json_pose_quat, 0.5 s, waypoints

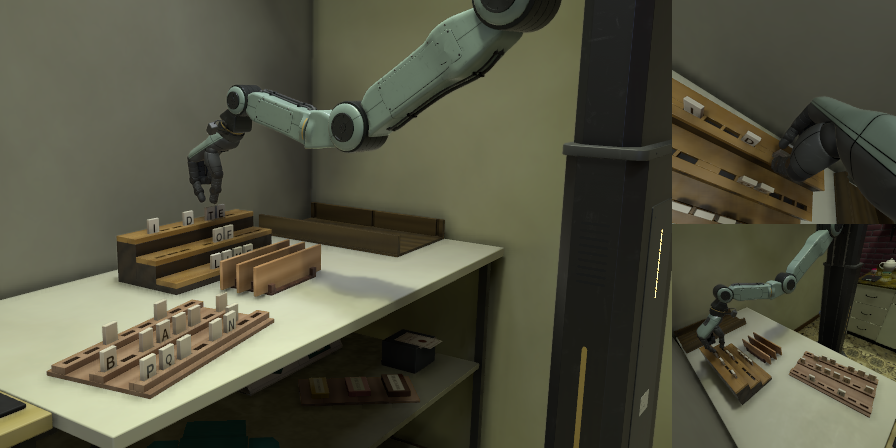R 870 -45 173, -2 -2 -100, 100 -2 -2, 7, tips 19 37 149, 21 75 151, 8 52 86, -13 49 78. Base. Camera -456 1198 477, 59 -78 -20, -80 -60 1
{"arm": {"position": [0.870, -0.045, 0.173], "rotation": [0.001, 0.713, 0.701, -0.015], "gripper": 0.007, "thumb": [0.019, 0.037, 0.149], "index": [0.021, 0.075, 0.151], "middle": [0.008, 0.052, 0.086], "ring": [-0.013, 0.049, 0.078]}, "base": [0.000, 0.000, 0.000]}

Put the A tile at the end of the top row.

{"arm": {"position": [0.741, 0.113, 0.164], "rotation": [0.005, 0.688, 0.725, -0.002], "middle": [0.008, 0.052, 0.090], "ring": [-0.013, 0.048, 0.079]}}
